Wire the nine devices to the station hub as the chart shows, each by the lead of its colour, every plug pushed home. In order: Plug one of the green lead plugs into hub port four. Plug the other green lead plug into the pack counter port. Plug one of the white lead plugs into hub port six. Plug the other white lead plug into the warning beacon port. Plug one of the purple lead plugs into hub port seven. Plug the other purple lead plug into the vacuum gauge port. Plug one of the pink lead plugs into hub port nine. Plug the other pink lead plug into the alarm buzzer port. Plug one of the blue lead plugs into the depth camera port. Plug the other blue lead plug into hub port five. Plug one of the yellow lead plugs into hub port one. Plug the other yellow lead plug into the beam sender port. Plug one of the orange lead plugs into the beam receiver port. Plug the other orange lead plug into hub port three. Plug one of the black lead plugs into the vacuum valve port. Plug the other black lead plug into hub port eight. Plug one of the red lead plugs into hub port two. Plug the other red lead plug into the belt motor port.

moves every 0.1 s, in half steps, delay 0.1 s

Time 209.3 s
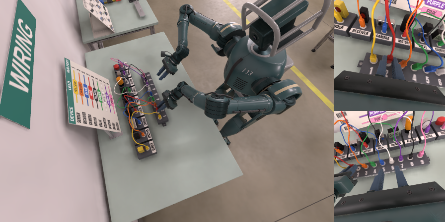C561 R470694419432569475465500594030e516648507 L469716369428564473466501594015e536637330

L499518498
L500524500
L500526500e496510508
L500528500
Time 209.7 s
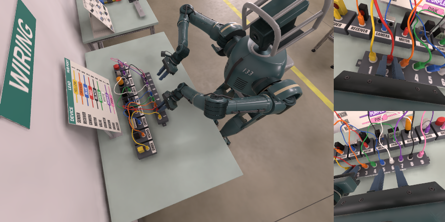C561 R471694419432569475465500594030e516648507 L469718369427563473466501594015e535639331

L500522500
hold
hold
hold
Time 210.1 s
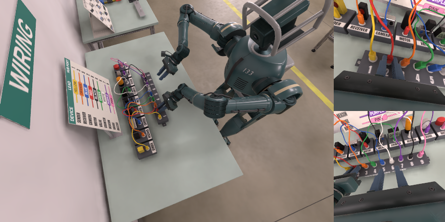C561 R471694419432569475465500594030e516648507 L469719369427563472466501594015e535639331

L500512500
L500504500
L500502500
L500500500500500497515
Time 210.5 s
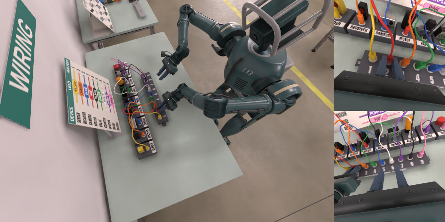C561 R470694419432569475465500594030e516648507 L469719369428564473466501594015e535639331

hold
hold
hold
L504496502
